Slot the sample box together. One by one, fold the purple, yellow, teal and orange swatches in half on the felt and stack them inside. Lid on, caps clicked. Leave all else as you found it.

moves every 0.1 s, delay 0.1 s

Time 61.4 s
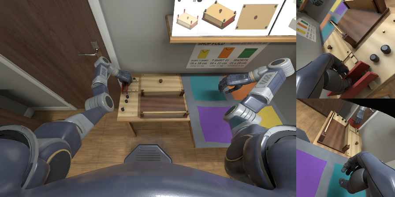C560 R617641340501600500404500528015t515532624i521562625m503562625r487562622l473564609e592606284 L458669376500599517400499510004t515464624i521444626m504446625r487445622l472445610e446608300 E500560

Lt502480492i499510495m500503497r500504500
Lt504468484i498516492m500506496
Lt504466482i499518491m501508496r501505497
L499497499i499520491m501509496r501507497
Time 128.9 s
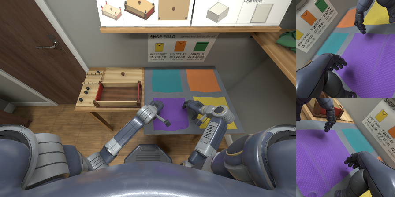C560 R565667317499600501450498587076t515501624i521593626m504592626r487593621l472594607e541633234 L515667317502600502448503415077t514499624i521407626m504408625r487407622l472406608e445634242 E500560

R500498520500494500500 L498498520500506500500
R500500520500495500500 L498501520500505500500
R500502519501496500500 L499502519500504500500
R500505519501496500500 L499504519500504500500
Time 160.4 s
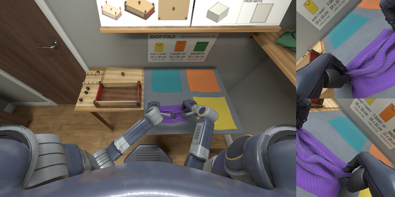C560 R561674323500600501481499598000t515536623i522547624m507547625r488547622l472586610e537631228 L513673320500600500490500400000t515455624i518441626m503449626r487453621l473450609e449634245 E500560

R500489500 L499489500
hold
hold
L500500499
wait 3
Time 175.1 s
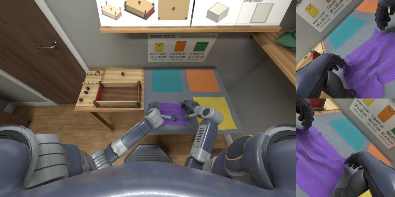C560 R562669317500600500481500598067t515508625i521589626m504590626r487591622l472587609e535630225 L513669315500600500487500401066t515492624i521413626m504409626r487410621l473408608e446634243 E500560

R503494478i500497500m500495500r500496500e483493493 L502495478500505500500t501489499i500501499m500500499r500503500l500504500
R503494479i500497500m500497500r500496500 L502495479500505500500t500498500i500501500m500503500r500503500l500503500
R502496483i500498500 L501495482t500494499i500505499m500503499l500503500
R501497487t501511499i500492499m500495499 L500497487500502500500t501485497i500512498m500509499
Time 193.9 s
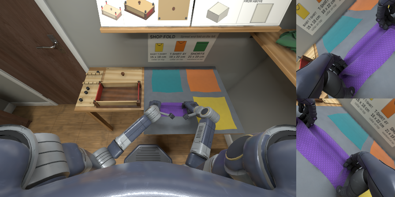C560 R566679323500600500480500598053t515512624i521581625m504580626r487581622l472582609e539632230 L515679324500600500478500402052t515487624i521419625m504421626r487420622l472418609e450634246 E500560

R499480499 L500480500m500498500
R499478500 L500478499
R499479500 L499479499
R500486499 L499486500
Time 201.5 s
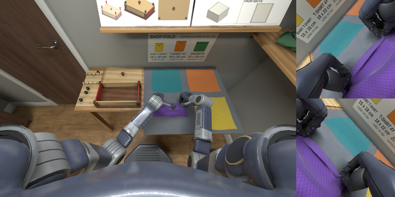C560 R562680341500600500472500596000t514540623i521549625m505549624r487547621l473549610e554634243 L520680340500600500470500405000t516458623i522452625m507449626r487453622l473451609e461632255 E500560

hold
hold
hold
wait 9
R500497498 L500498499
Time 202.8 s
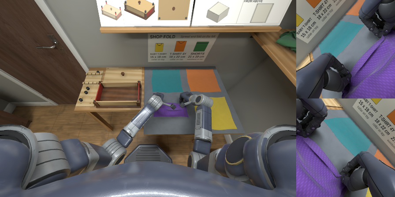C560 R562680341500600500472500596000t514540623i521549625m505549624r487547621l473549610e554634243 L520680340500600500470500405000t516458623i522452625m507449626r487453622l473451609e461632255 E500560

R500493498 L500494499
R500489497 L500489498
R499486496 L500486498
R499485495 L499485497
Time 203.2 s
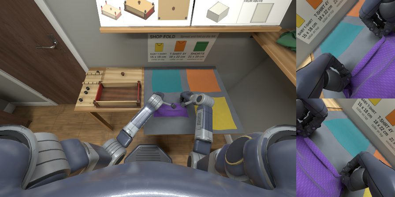C560 R562677340501600500472500596000t514539623i521549625m505549624r487547621l473549610e553634242 L520677339500600500470500405000t516458623i522452625m507449626r487453622l473451609e461632254 E500560

R499485495 L500484498
R499485496 L500485498
R499486497 L500486498
R500488497 L499488498
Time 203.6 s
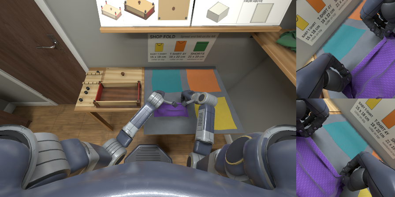C560 R562671339501600500473500596000t514540623i521549625m505549624r487547621l473549610e552634241 L520671338500600500470500405000t516458622i522452625m507449626r487453622l473451609e461632255 E500560

R500491497 L499492498
L499495499
hold
hold
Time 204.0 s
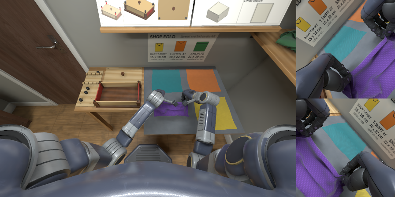C560 R562668338500600500473500596000t514540623i521549625m505549624r487547621l473549610e552634242 L520668338500600500470500405000t516458622i522452625m507449626r487453622l473451609e461632255 E500560

hold
hold
hold
hold
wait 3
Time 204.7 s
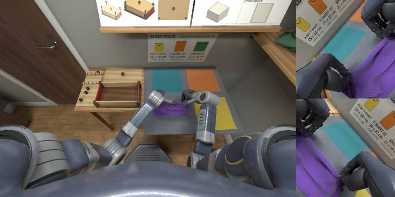C560 R562668338500600500472500596000t514540623i521549625m505549624r487547621l473549610e553634242 L520668338500600500470500405000t516458622i522452625m507449626r487453622l473451609e461632255 E500560

hold
hold
hold
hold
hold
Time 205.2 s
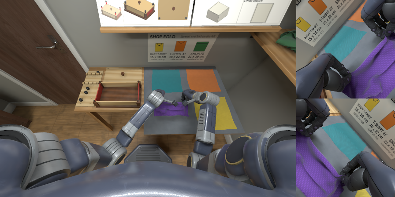C560 R562668338500600500472500596000t514540623i521549625m505549624r487547621l473549610e553634242 L520668338500600500470500405000t516458622i522452625m507449626r487453622l473451609e461632255 E500560

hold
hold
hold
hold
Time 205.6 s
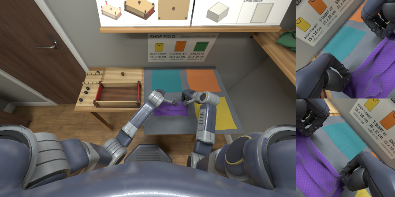C560 R562668338500600500472500596000t514540623i521549625m505549624r487547621l473549610e553634242 L520668338500600500470500405000t516458622i522452625m507449626r487453622l473451609e461632255 E500560

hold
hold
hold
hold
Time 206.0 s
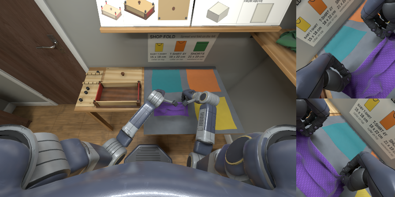C560 R562668338500600500472500596000t514540623i521549625m505549624r487547621l473549610e553634242 L520668338500600500470500405000t516458622i522452625m507449626r487453622l473451609e461632255 E500560

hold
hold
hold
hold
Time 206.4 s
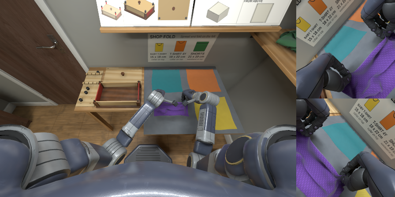C560 R562668338500600500472500596000t514540623i521549625m505549624r487547621l473549610e553634242 L520668338500600500470500405000t516458622i522452625m507449626r487453622l473451609e461632255 E500560

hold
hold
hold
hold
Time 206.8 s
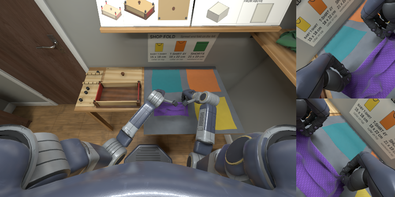C560 R562668338500600500472500596000t514540623i521549625m505549624r487547621l473549610e553634242 L520668338500600500470500405000t516458622i522452625m507449626r487453622l473451609e461632255 E500560

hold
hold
R499494499 L500495499
R499488498 L500489498
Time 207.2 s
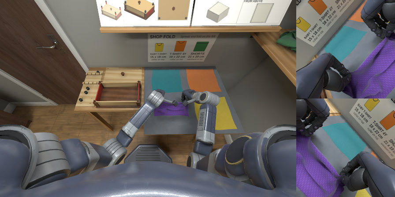C560 R562668338500600500472500596000t514540623i521549625m505549624r487547621l473549610e553634242 L520668338500600500470500405000t516458622i522452625m507449627r487453622l473451609e461632255 E500560

R499483497 L500483497
R500479496 L499479497
R500477496 L499477497
R499477497 L499476497
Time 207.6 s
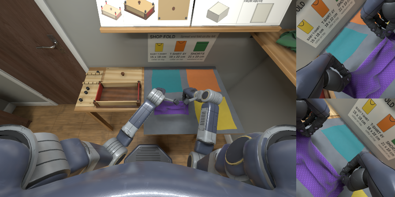C560 R562661337501600500473500596000t514540623i521549625m505549624r487547621l473549610e553634242 L520661337500600500470500405000t516458622i522452625m507449627r487453622l473451609e462631255 E500560

R499477497 L499476497
R499477496 L499477497
R499477496 L499478497
R500477497 L499477497
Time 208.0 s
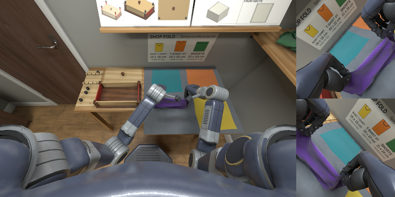C560 R562651336501600500472500596000t514540623i521549625m505549624r487547621l473549610e555634245 L520651336500600500470500405000t516458622i522452625m507449627r487453622l473451609e464631257 E500560

R500477497 L499477497
R499477497 L499478497
R499482497e510498507 L499482498
R499487497 L499487498
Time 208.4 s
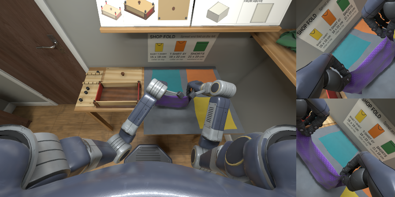C560 R562642335501600500472500596000t514540623i521549625m505549624r487547621l473549610e559633249 L520642335500600500470500405000t516458622i522452625m507449627r487453622l473451609e467629260 E500560

R500493498 L499493498
R499497499 L499497499
hold
hold
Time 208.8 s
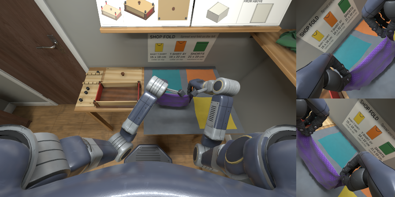C560 R562638335500600500472500596000t514540623i521549625m505549624r487547621l473549610e561633250 L520638335500600500470500405000t516458622i522452625m507449627r487453622l473451609e468629261 E500560

hold
hold
hold
hold
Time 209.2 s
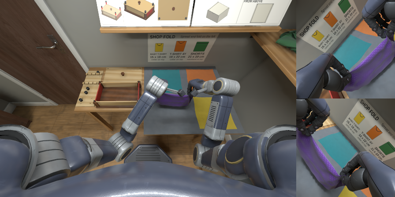C560 R562638335500600500472500596000t514540623i521549625m505549624r487547621l473549610e561633250 L520638335500600500470500405000t516458622i522452625m507449627r487453622l473451609e468629261 E500560

hold
hold
hold
hold
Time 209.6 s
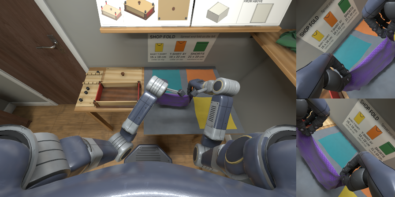C560 R562638335500600500472500596000t514540623i521549625m505549624r487547621l473549610e561633250 L520638335500600500470500405000t516458622i522452625m507449627r487453622l473451609e468629261 E500560

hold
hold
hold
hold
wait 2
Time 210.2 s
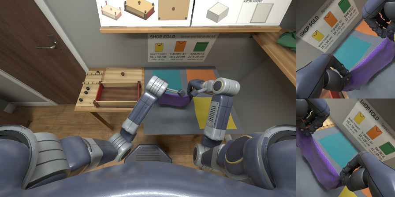C560 R562638335500600500472500596000t514540623i521549625m505549624r487547621l473549610e561633250 L520638335500600500470500405000t516458622i522452625m507449627r487453622l473451609e468629261 E500560

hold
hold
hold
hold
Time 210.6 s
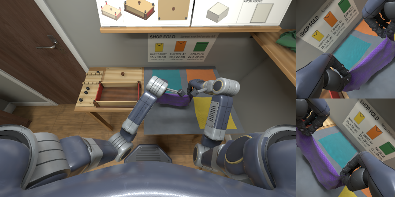C560 R562638335500600500472500596000t514540623i521549625m505549624r487547621l473549610e561633250 L520638335500600500470500405000t516458622i522452625m507449627r487453622l473451609e468629261 E500560

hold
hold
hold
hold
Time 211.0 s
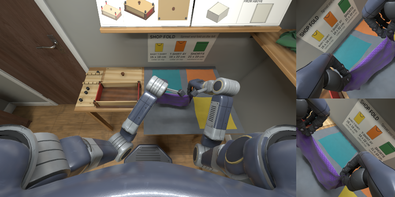C560 R562638335500600500472500596000t514540623i521549625m505549624r487547621l473549610e561633250 L520638335500600500470500405000t516458622i522452625m507449627r487453622l473451609e468629261 E500560

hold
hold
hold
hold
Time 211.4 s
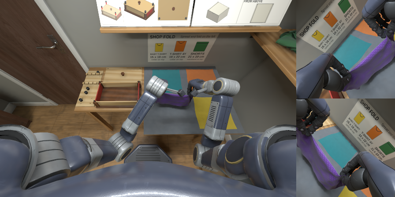C560 R562638335500600500472500596000t514540623i521549625m505549624r487547621l473549610e561633250 L520638335500600500470500405000t516458622i522452625m507448627r487453622l473451609e468629261 E500560

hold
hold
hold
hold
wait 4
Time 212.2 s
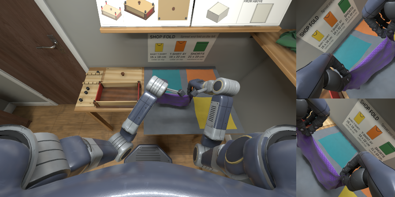C560 R562638335500600500472500596000t514540623i521549625m505549624r487547621l473549610e561633250 L520638335500600500470500405000t516458622i522452625m507448627r487453622l473451609e468629261 E500560

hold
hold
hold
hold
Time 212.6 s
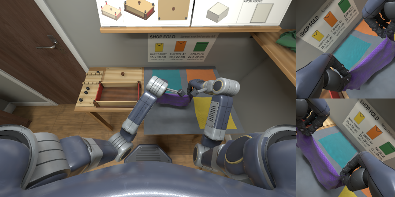C560 R562638335500600500472500596000t514540623i521549625m505549624r487547621l473549610e561633250 L520638335500600500470500405000t516458622i522452625m507448627r487453622l473451609e468629261 E500560

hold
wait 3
R499500495 L499500495
R499501490 L499502490
R499503485 L499504484
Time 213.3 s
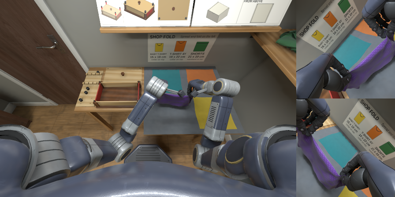C560 R562639333500600500472500596000t514540623i521549625m505549624r487547621l473549610e560633250 L519639334500600500470500405000t516458622i522452625m507448627r487453622l473451609e468629260 E500560

R499505481 L499505481
R500505480 L499505480
R499505480 L499505480
R499506481 L499506481
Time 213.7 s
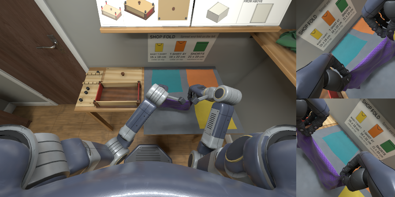C560 R562641326500600500472500596000t514540623i521549625m505549624r487547621l473549610e554634243 L519641326500600500470500405000t516458622i522452625m507448627r487453622l473451609e464631256 E500560

R500508482 L499508482
R499510486 L499510486
R499513490 L499512490
R500515495 L499515495
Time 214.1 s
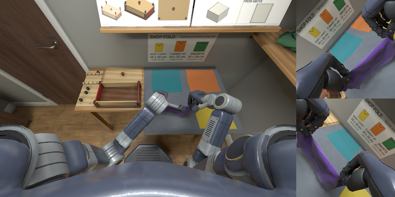C560 R562645320500600500472500596000t514540623i521549625m505549624r487547621l473549610e546633236 L519645320500600500470500405000t516458622i522452625m507448627r487453622l473451609e459632252 E500560

R500517499 L499518500
R499518503501500500500 L499518504501500499500
R499517507502500500500 L499517506
R500515509502499501500 L499516509502500499500
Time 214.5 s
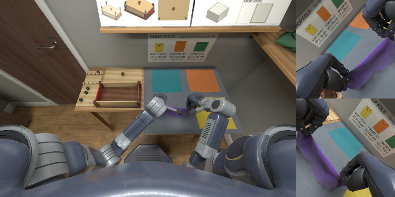C560 R562653320500600501473500596000t514540623i521549625m505549624r487547621l473549610e542633232 L519653321500600501470501405000t516458622i522452625m507448627r487453622l473451609e456633250 E500560

R500514511503500501500 L500514511503500499500
R500514512503500500500 L500514512503500499500
R499514512503500500500 L499514513503500499500
R500514513503500501500 L499514513503500499500
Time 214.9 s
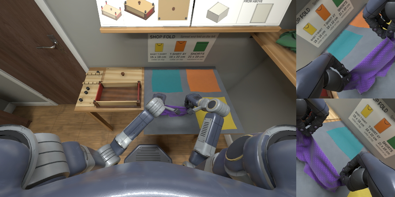C560 R562659325499600504472496596000t514539623i521549625m505549624r487547621l473549610e543633233 L519659326502600504470505405000t516458622i522452625m507448627r487453622l473451609e455633249 E500560

R500514513503500501500 L499514512503500499500
R500513512503500501500 L499514512503500499500
R500513512504500501500 L499514512503500499500
R500514512 L500513513503500499500
